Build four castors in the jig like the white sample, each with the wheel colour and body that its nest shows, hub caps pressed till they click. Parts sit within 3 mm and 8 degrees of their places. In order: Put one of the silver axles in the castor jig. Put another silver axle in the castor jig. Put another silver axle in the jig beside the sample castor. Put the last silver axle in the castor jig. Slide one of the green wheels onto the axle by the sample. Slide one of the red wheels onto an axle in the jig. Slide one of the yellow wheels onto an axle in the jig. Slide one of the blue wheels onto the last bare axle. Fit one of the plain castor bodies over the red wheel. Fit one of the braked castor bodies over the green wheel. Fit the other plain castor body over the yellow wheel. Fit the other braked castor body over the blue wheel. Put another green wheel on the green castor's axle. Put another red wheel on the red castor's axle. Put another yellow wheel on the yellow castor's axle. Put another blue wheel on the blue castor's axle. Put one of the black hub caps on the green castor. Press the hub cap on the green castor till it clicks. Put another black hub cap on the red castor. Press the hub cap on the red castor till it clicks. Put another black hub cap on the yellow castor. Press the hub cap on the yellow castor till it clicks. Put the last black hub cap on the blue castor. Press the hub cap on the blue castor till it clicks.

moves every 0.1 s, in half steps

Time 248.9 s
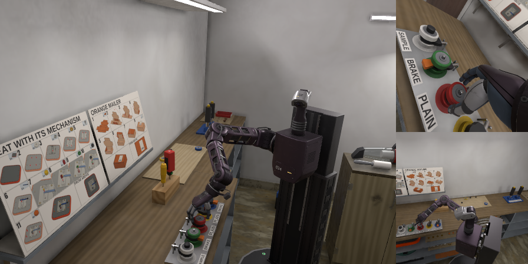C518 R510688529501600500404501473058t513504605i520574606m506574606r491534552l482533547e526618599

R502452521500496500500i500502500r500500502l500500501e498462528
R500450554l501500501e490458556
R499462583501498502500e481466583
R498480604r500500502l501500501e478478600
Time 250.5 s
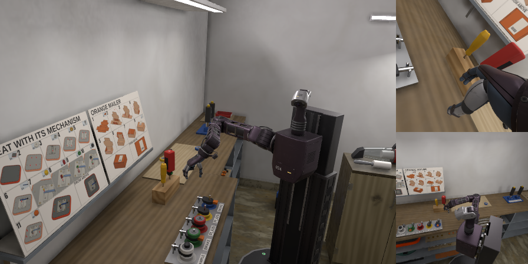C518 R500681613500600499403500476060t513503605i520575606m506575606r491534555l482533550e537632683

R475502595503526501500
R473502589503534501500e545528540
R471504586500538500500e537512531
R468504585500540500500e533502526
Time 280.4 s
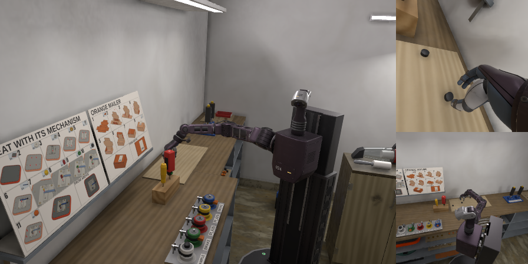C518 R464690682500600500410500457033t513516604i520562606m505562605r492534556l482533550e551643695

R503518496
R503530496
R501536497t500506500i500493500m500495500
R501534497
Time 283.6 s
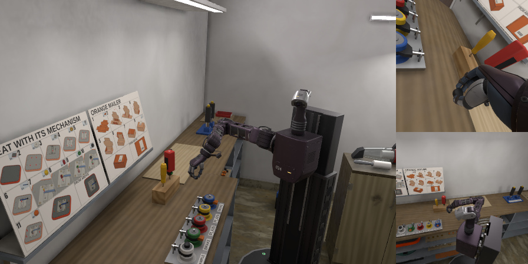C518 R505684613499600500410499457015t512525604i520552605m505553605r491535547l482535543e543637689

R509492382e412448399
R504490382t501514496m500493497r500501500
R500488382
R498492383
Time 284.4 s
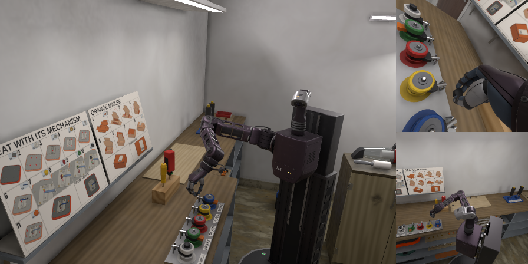C518 R505681564500600500410500457015t511525604i520551606m505553605r491536547l482535543e519621641

R492488385e498488392
R494490385e505496393
R496490384e513500391
R497490385e520506392
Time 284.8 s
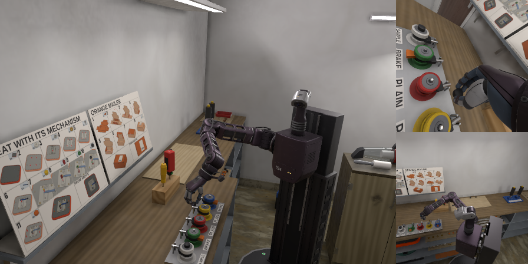C518 R503679543500600500410500457015t511525604i520551606m505553605r491536547l482535543e520620617

R499490389e528506395
R502490392
R505492402
R506494417
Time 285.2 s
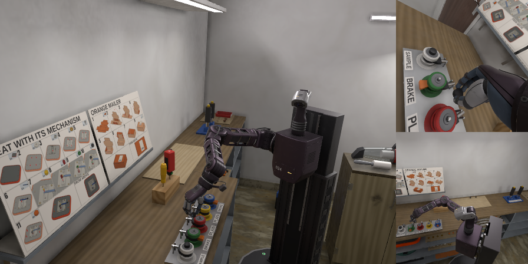C518 R503677518500600500410500457015t511525604i520551606m505553605r491536547l482535543e527622596

R506494435
R506494453
R506496471t503512497m500494498
R503498487t503510498i499494498m501495498
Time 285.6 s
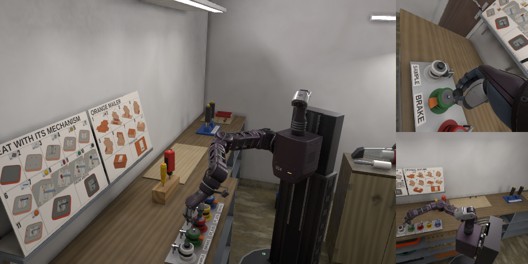C518 R504676507500600500410500457015t511525604i520551606m505553605r491536547l482535543e533625585

hold
Rm500496498
Rt501511497
hold
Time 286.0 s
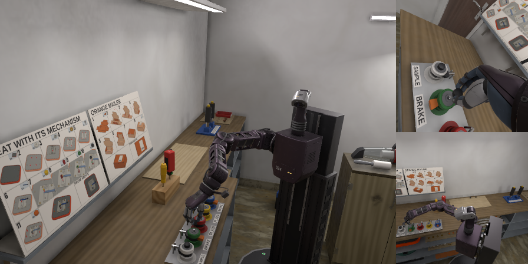C518 R504677507500600500410500457015t513524605i521551605m505552605r491536547l482535543e533625585

hold
hold
R502498504
hold
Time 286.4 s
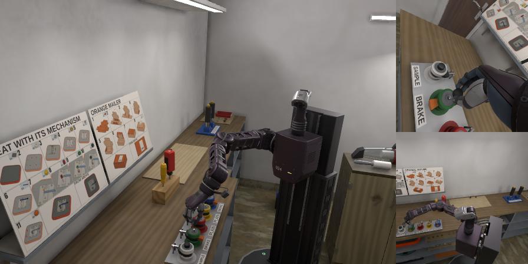C518 R504676507500600500410500457015t512524605i521551605m505553605r491536547l482535543e533625585

R503498501
hold
hold
R503506501
R501512502
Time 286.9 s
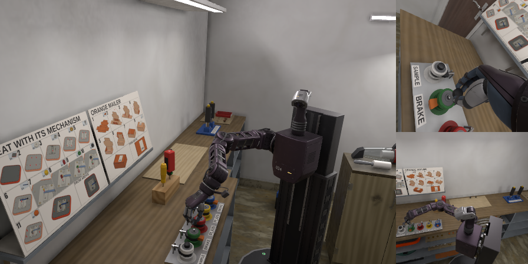C518 R504677507500600500410500457015t512524605i521551605m505553605r491536547l482535543e533625585

R500522500
R502528499
R504528500
R503520501
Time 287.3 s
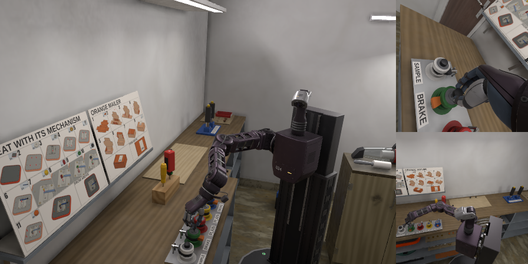C518 R504682507500600500410500457015t512524605i521551605m505553605r491536547l482535543e533628585

R503514501
R502512499
R502510499
R502508499i498494498m500497499
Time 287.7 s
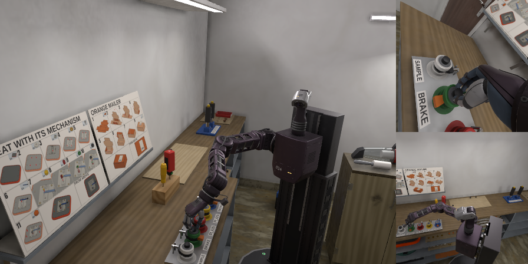C518 R504685507500600500410500457015t512524605i521551605m505553605r491536547l482535543e533630585

hold
hold
hold
Rt501508498i499495498m500497499
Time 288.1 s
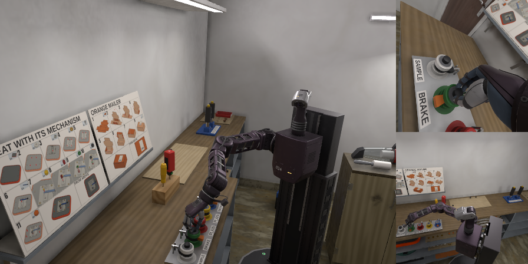C518 R504685507500600500410500457015t512524605i520551605m505553605r491536547l482535543e533630585

Rt500503500i500498500m500499500
Rt500499500i500501500m500501500
Rt500497500i500503500m500503500
Rt500495500i500505500m500505500
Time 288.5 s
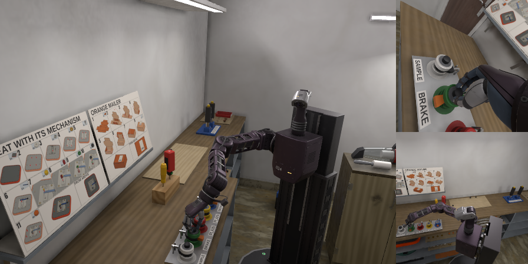C518 R504685507500600500410500457018t512523605i520552606m505554605r491536547l482535543e533630584

hold
Rt500498500i500505500r500500501l500500501
Rr500498503
Rt501501500i500502500r500498505l500498504
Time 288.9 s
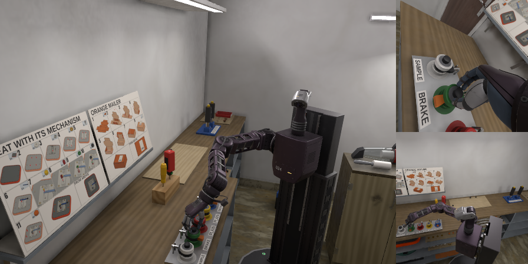C518 R504685507500600500410500457027t512519605i520558606m505558606r491536548l482535544e533630585

Rr500499503l500499503
Rr500500502l501498505
R503492501r500500502
R503484501t500507500i500494500m500495500r500499504l501499503
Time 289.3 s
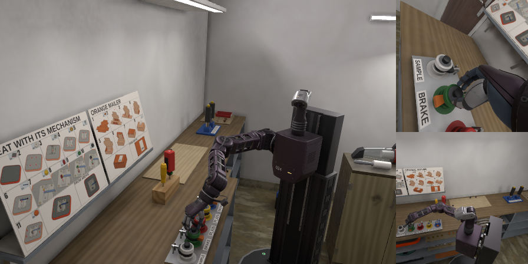C518 R504685507499600500410499457026t513520605i520559606m505558606r492534552l482533548e533630585

R503482501
R503484501i500493500m500494500
R503488501t500506500i500493500m500494500e502488499
R503492501t500506500i500493500m500494500
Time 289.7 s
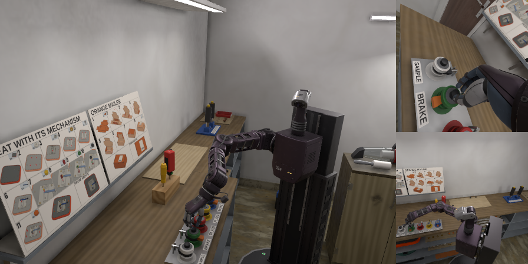C518 R504682507500600500410500457012t513527605i520552606m505552606r492533555l482532550e533628585

Rt500506500i500493500m500494500
Rt500506499i500493499m500494499
R503502501t500506499i500494499m500494499
Rt500503499i499497499m500499499
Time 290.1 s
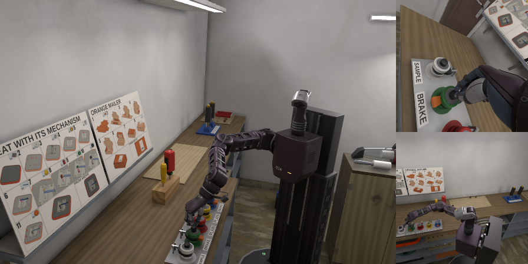C518 R504682507499600500410499457000t513534604i520543605m505545605r492533555l482532550e533627585

Rt500507498i499496499m500498499r500501499l500501499
R502502499t501512496i498494498m500496498r500500498l500500498
R502506499t502514494i498493497m500494497r500500497
R502510499t501505498i499497498m500498499l501500498
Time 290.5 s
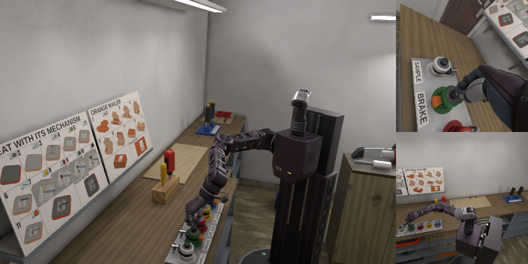C518 R504683507500600500410500457000t512538604i520542605m505543604r492534553l482533548e533628585

R503512501t501501499i499498499m500499500r500500498l501500498
R503514501r500500498
R503520501t501506498i499495499m500497499r500501498l500501499
R503526501t502512495i498493497m500495497l500501499
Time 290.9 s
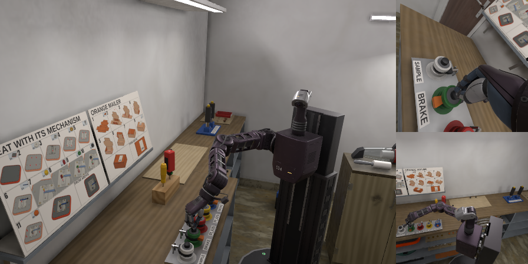C518 R504683507499600499410499457000t513537603i520542605m505543604r492534551l483533546e533628585

Ri498493497r500501498l500500498
Rr500500498l500500498
Rm499495498
Rr500501498l500501499
hold
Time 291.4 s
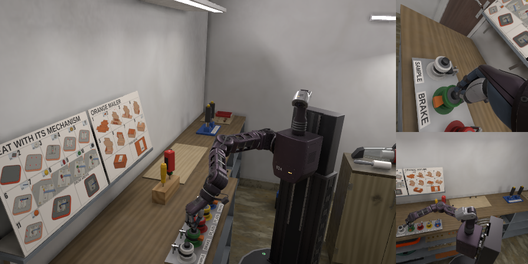C518 R504684507499600499410498457000t513538603i521542605m505542604r492534549l482534544e533629585

R501512502t501508497i498495498m500498499r500501500
R501490502t500496500i500504500m500507501r500499503l500500501
R495470518t500483502i501515501m500516502l500499503
R488452548t500478502i500518500m500518501r500499506l500499506
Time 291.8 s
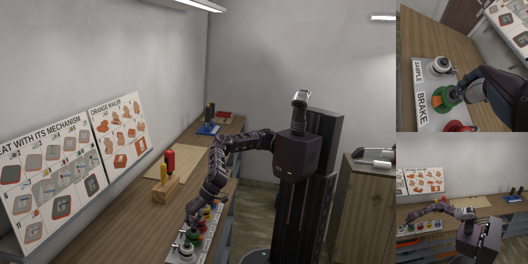C518 R504682507500600500410500457000t513537603i520544605m505545604r492534549l482534544e532627586

R485458579i499516500e458458579
R483478600e454468596
R481498610r500500502e457480608
R482506614e464490612
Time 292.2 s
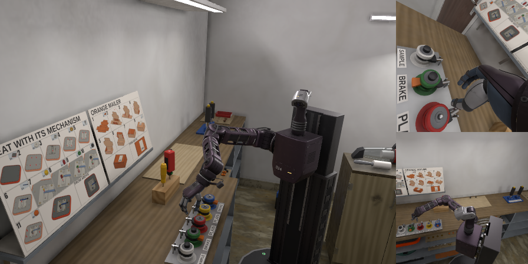C518 R500676524499600499410499457032t513517605i520562605m505561605r492534555l482533550e523621605

R489506613e473494607
R495506612e481498610
R500506614e489498613
R503506615
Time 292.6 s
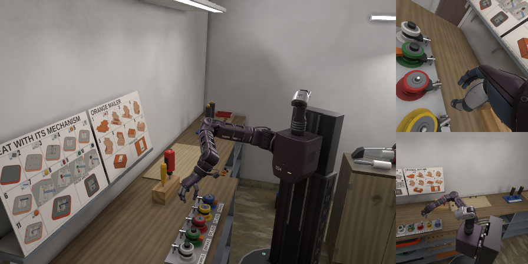C518 R498678551499600499410499457033t513516605i520562605m505562605r492534555l482533550e519620628

R507508613
R508508612502500499500
R511508613
R515506611
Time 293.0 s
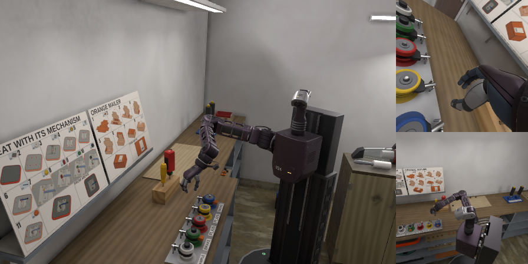C518 R499680574499600500410499457033t513516605i520562605m505562605r492534555l482533550e521623652

R515506611
R513506612
R508508612
R504508612
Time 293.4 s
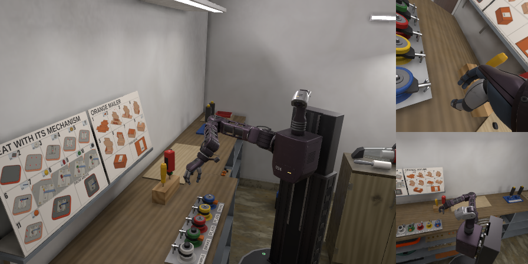C518 R501681598499600500410499457033t513516605i520562605m505562605r492534555l482533550e531630675

R494508610
R482508609502500499500
R466508604e572540560
R452508597e560536544
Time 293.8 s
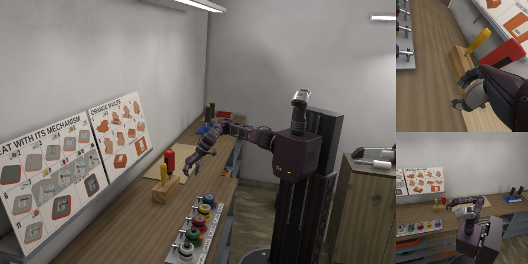C518 R497683620500600500410500457033t513516605i520562605m505562605r492534555l482533550e547639692

R434508588e537524524
R422506577
R415506567
R412508557
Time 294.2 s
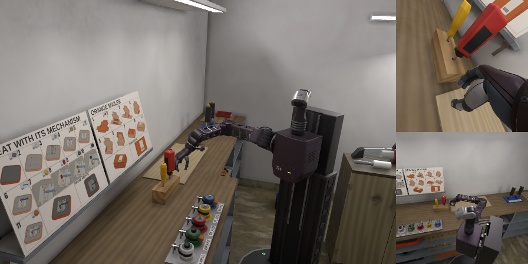C518 R484684636500600500410500457033t513516605i520562605m505562605r492534555l482533550e551641695

R419510544
R429512533
R449518523
R469524513
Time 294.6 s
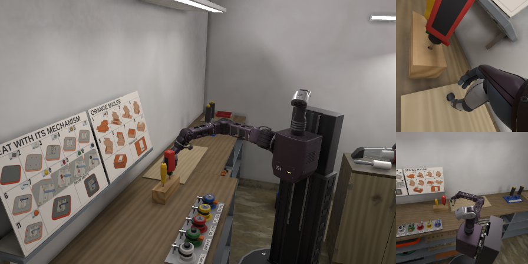C518 R467687645500600500410500457033t513516605i520562605m505562605r492534555l482533550e545638691

R485520505
hold
R502502499
hold
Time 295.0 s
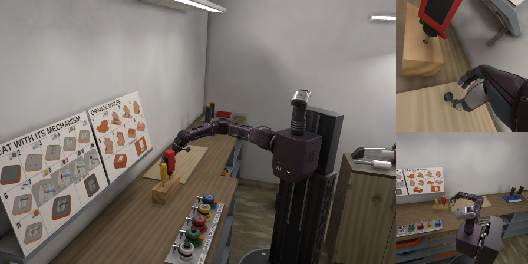C518 R465690646500600500410500457033t513516605i520562605m505562605r492534555l482533550e543637690

hold
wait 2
R501500497
R500500496
hold
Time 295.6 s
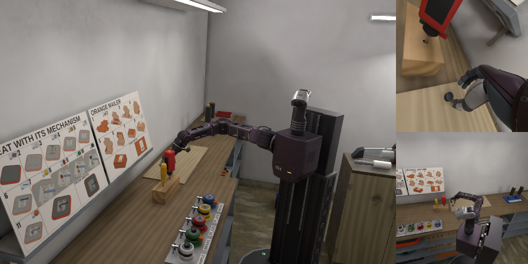C518 R465690646500600500410500457033t513516605i520562605m505562605r492534555l482533550e543637690

hold
hold
R504506498
R503516496
R503530496
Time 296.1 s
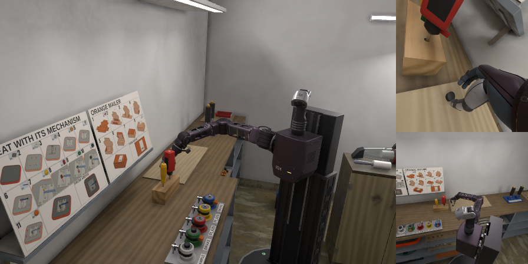C518 R465692646500600500410500457033t513516605i520562605m505562605r492534555l482533550e543637689

R502538499t500507500i500495500m500495500
R502536499
R502526499t500507500i500495500m500495500
R502516499t500506500i500494500m500495500
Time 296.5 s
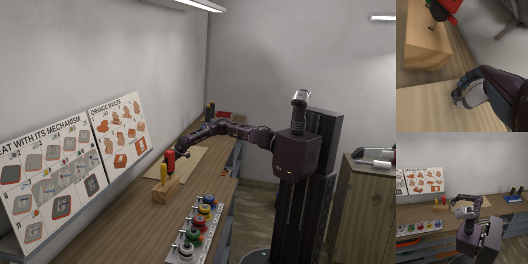C518 R465699646500600500410500457022t513522605i520558605m505557605r492534555l482533550e542637688

R502508499t500505500i500494500m500495500
R501502497t500505500i500494500m500495500
Rt500504498i500498499m500499499
Rt501510496i499497498m500497498r500500499l500500499
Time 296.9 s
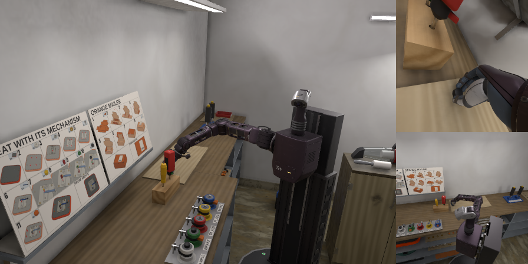C518 R465700646500600500410500457017t513524605i520553606m505554606r492534555l482533550e542637688

Rt501516494i499495497m500495497r500500497l501500498
Rt501516495i499493498m500493497
Rt501514496i499492498l501500498
Rr500500498l500500498
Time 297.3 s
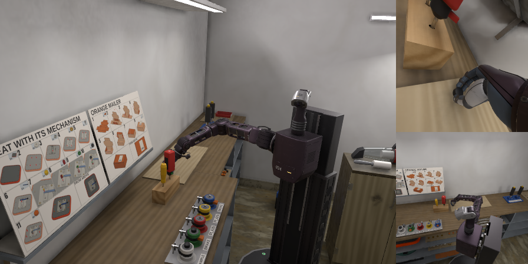C518 R465700646500600500410500457015t513526604i520554605m505554605r492534553l483533548e542637688

R504488498r500500498
R507466496r500500498l500500498
R527452491
R558452482r500500498l500501498
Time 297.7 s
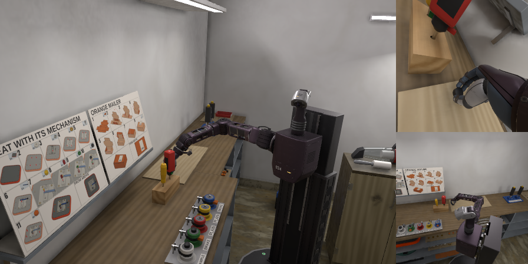C518 R467695645500600500410500457015t513526604i520554605m505554605r492534551l482533546e544638690

R584460472
R600470464
R603480451r500501498l500501498e542520526
R598486441
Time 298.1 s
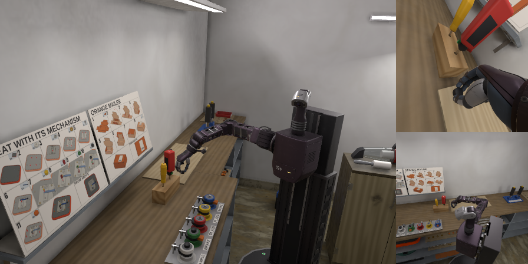C518 R488688637499600500410499457015t513526604i520554605m505554605r492534548l482535544e554641697

R587490423
R572490411
R551490396r499501499
R532488388499498498500
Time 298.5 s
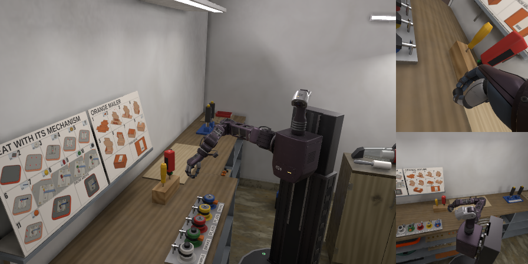C518 R501686621499600500410499457015t513526604i520554605m505554605r492535547l482535543e548639694

R517490385
R506490386
R499488385e421460399
R495488382e429460388
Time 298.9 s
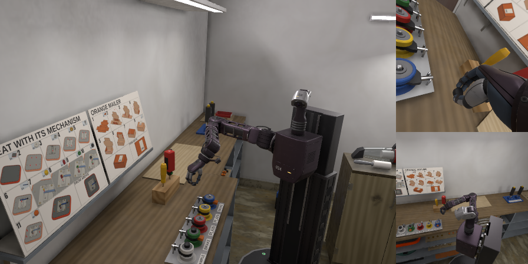C518 R503683597500600500410500456015t513526604i520554605m505554605r491535547l482535543e530631675

R494488385e442462388
R495488386e455466386
R499486385
R504486386
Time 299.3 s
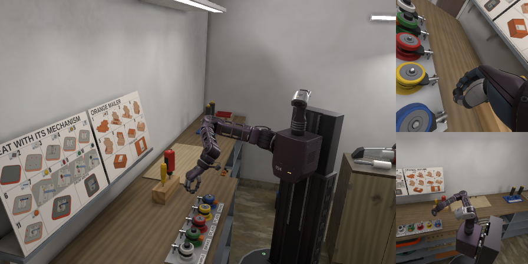C518 R501681571500600500410500457015t513526604i520554605m505554605r491535547l482535543e520624651

R510488386
R515488386e493484387
R520488387e504472386
R523486393e513472391
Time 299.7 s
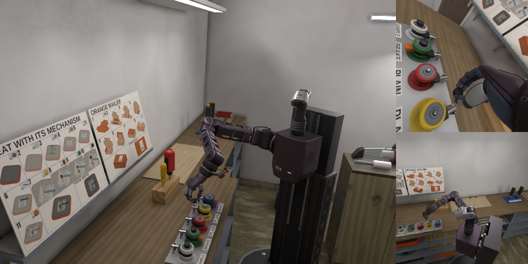C518 R504679547500600501410500456015t513526604i520554605m505554605r491535547l482535543e519620627

R525488407e517484407
R525490421
R523490437
R520492454e515492454
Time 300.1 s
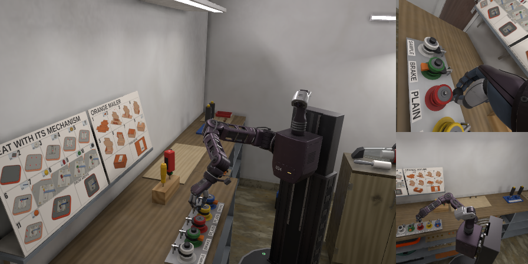C518 R509677532500600500410500457015t513526604i520554605m505554605r491535547l482535543e522618610

R514496471e512492470
R507496488498500501500e506494486
hold
R503498501
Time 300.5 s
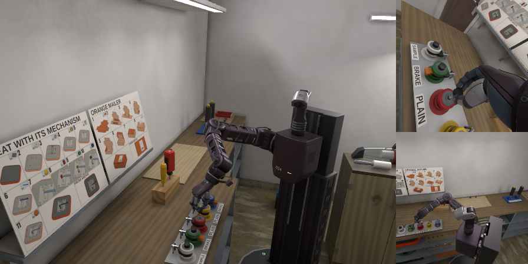C518 R510676529500600500410500457015t513526604i520554605m505554605r491535547l482535543e524616606

hold
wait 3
R504498503
hold
R503498501
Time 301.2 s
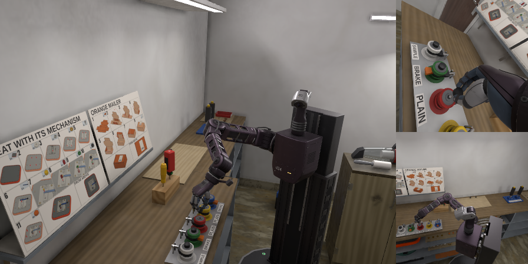C518 R510676529500600500410500456015t513526604i520554605m505554605r491535547l482535543e524616606

hold
hold
R503504501
R503512501
R503524501
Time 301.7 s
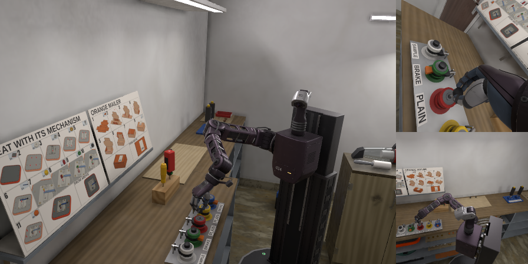C518 R510678530500600500410500457015t513526604i520554605m505554605r491535547l482535543e524617606

R502530499
R504528498
R504520498
R503514501
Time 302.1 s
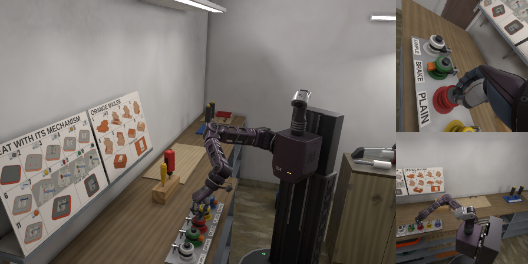C518 R510684529500600500410500456015t513526604i520554605m505554605r491535547l482535543e523620605

R503510501
R503508501
hold
R502502499
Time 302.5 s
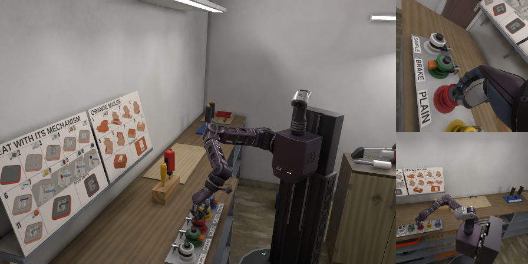C518 R510685529500600500410500456015t513526604i520553605m505554605r491535547l482535543e523621605

hold
hold
hold
Rt501507498i499496499m500496499
Rt500501500i500499500m500499500
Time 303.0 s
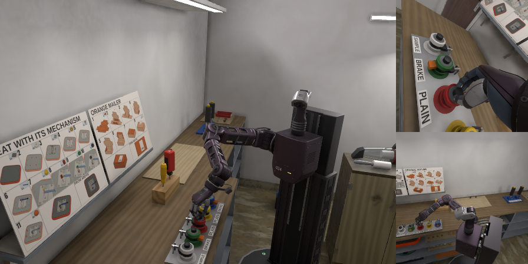C518 R510685529500600500410500456015t513526604i520554605m505554605r491535547l482535543e523621605

Rt500498500i500502500m500502500
Rt500496500i500504500m500504500
hold
hold
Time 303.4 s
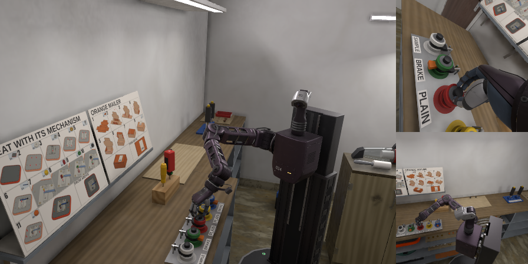C518 R510685529500600500410500456023t513522604i520558605m505558605r491535547l482535543e523621605

Rt500498500r500498502l500499501
Ri500501500r500499505l500498504
R503494501r500499504l500499503
R503488501r500500503
R504482498t500505500i500495500m500495500r500500505l501499504
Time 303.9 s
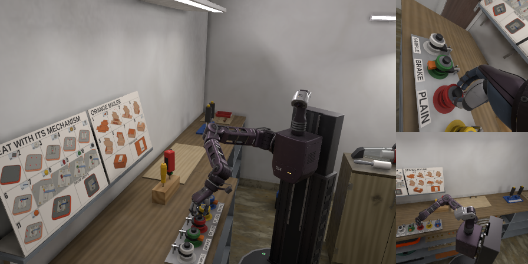C518 R510684530500600500410500456025t513521604i520558605m505558605r491534551l481534546e523621605

R504482498i500495500l501499504
R502484499i500495500
R502490499t500504500i500495500m500495500
R502494499t500504500i500495500m500495500
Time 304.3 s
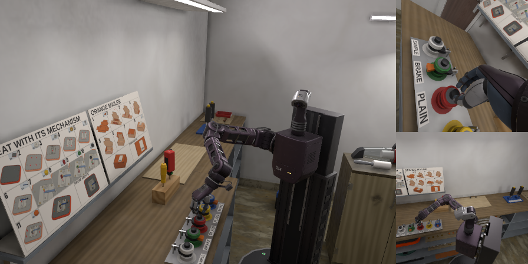C518 R510682529500600500410500456015t513526604i520553605m505553605r492534555l482533550e523620606

Ri500495500m500495500
Rt500504500i500495500m500495500
R502502499t500504500i500495500m500495500
Rt500504500i500494500m500495500
